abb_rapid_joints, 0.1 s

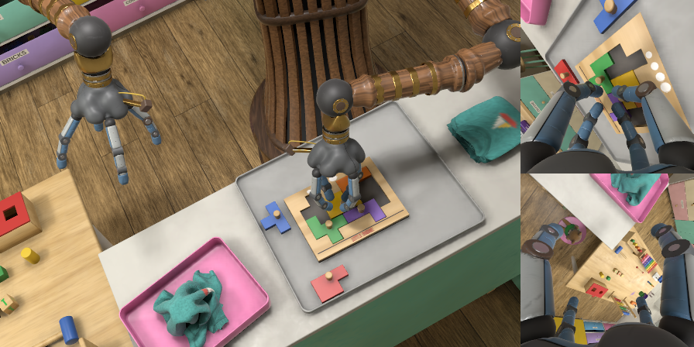R joints 85 99 -75 120 84 -87 103, 610 -516 1098, 36 -19 -91, 33 -89 32, 195, tips 0 -110 179, 109 0 179, 0 109 179, -109 0 179. L joints 28 76 -87 110 55 -88 113, 710 -17 888, 41 -9 -91, -77 -56 -30, 31, tips 0 25 179, 25 0 178, 0 -25 179, -26 0 179. Torso joints 229. Camera 1368 -42 2202, -50 -10 -86, 7 98 -16
T_ROB_R: MoveAbsJ [85.4,99.5,-74.9,120.4,84.0,-87.3,103.2], vmax, fine, tool0;
T_ROB_R: g_MoveTo 195.4;
T_ROB_R: Set_thumb [0.0,-109.6,178.9];
T_ROB_R: Set_index [109.4,0.0,179.0];
T_ROB_R: Set_middle [0.0,109.5,179.0];
T_ROB_R: Set_ring [-109.4,0.0,179.0];
T_ROB_L: MoveAbsJ [27.8,75.9,-86.7,109.8,54.5,-88.3,112.7], vmax, fine, tool0;
T_ROB_L: g_MoveTo 30.9;
T_ROB_L: Set_thumb [0.0,25.3,178.6];
T_ROB_L: Set_index [24.6,0.4,178.4];
T_ROB_L: Set_middle [-0.4,-25.1,178.8];
T_ROB_L: Set_ring [-25.7,-0.1,178.8];
Set_torso [228.6];

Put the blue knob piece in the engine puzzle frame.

T_ROB_R: MoveAbsJ [85.5,99.5,-74.9,120.5,84.1,-87.4,103.2], vmax, fine, tool0;
T_ROB_R: Set_middle [0.0,109.4,179.0];
T_ROB_L: MoveAbsJ [23.1,76.5,-86.6,106.9,55.6,-85.6,108.1], vmax, fine, tool0;
T_ROB_L: g_MoveTo 31.1;
T_ROB_L: Set_thumb [0.0,25.1,178.5];
T_ROB_L: Set_index [24.9,0.0,178.2];
T_ROB_L: Set_middle [-0.4,-25.6,179.6];
T_ROB_L: Set_ring [-25.2,-0.1,178.8];
